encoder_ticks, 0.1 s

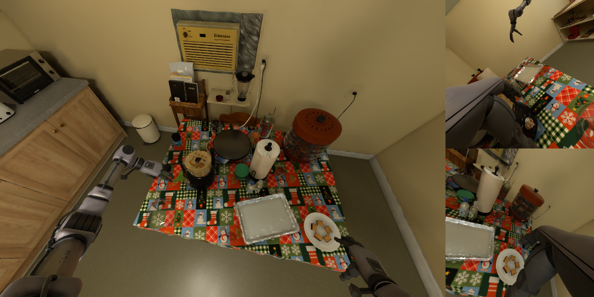R joints -38 64 133 18 -51 52, 360 -386 326, 0 0 -100, 100 0 0, 96, tips 15 -12 123, 26 105 124, 5 106 125, -16 106 122, -40 102 103. L joints 14 43 69 90 -90 -95, 430 451 227, 7 -19 -98, -17 96 -20, 91, tips 15 6 124, 25 -100 125, 5 -100 125, -11 -40 66, -27 -37 59. Torso joints 733. Base. Head 20 55. Camera 228 25 995, 54 20 -82, 34 -94 0
1618,2775,3562,2249,1465,2638,96,15,-12,123,26,105,124,5,106,125,-16,106,122,-40,102,103,2204,2536,2836,3071,1026,965,91,15,6,124,25,-100,125,5,-100,125,-11,-40,66,-27,-37,59,733,0,0,2048,2276,2674

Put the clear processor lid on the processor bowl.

1618,2774,3562,2248,1465,2637,96,15,-12,123,26,105,124,5,106,125,-16,106,122,-40,102,103,2142,2530,2866,3019,1025,911,91,15,5,124,25,-99,125,5,-99,125,-11,-40,66,-27,-37,59,733,0,0,2048,2275,2674
